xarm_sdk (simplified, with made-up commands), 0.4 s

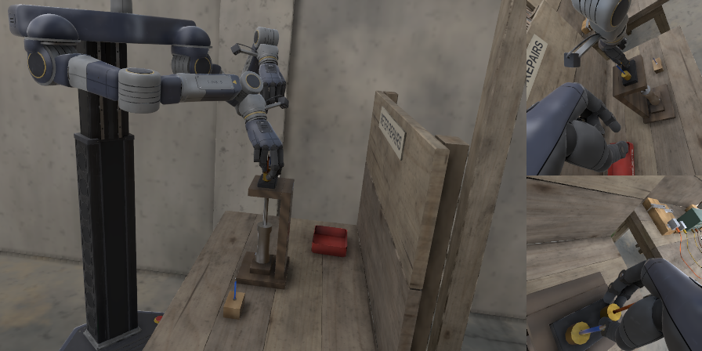R 512 163 306, 0 1 -100, 97 -24 0, 18, tips 16 30 124, 24 63 124, 6 64 124, -10 42 56, -22 42 51. L 311 328 434, 0 0 -100, -86 51 0, 5, tips 15 -32 124, 16 -60 125, 6 -44 74, -10 -40 66, -21 -39 60. Base. Camera 1285 -613 642, -68 67 -30, 68 73 6
right.set_servo_cartesian([511.8, 162.8, 306.0, -179.9, -0.6, 75.9])
right.set_gripper_position(160)
right.move_thumb(16.4, 30.2, 123.6)
right.move_index(24.2, 62.9, 124.5)
right.move_middle(6.1, 63.6, 124.4)
right.move_ring(-10.2, 42.0, 56.1)
right.move_little(-22.0, 41.6, 50.9)
left.set_servo_cartesian([311.5, 328.0, 433.6, 179.9, -0.2, -120.7])
left.set_gripper_position(45)
left.move_thumb(14.6, -32.1, 124.5)
left.move_index(15.6, -60.5, 124.9)
left.move_middle(6.2, -43.8, 74.4)
left.move_ring(-9.9, -40.1, 66.0)
left.move_little(-21.3, -38.9, 59.8)
base.move(0.0, 0.0, 0.0)

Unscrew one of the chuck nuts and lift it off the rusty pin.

right.set_servo_cartesian([511.8, 162.1, 305.9, -180.1, 0.1, 63.3])
right.set_gripper_position(92)
right.move_thumb(16.1, 37.7, 122.0)
right.move_index(23.2, 58.9, 124.0)
right.move_middle(6.2, 59.2, 123.8)
right.move_ring(-10.2, 40.6, 64.6)
right.move_little(-21.2, 39.2, 58.4)
left.set_servo_cartesian([311.6, 327.6, 433.6, 180.0, -0.2, -120.8])
left.set_gripper_position(49)
left.move_thumb(14.7, -32.2, 124.5)
left.move_index(15.2, -61.1, 125.0)
left.move_middle(6.1, -43.7, 74.4)
left.move_little(-21.0, -38.9, 59.9)
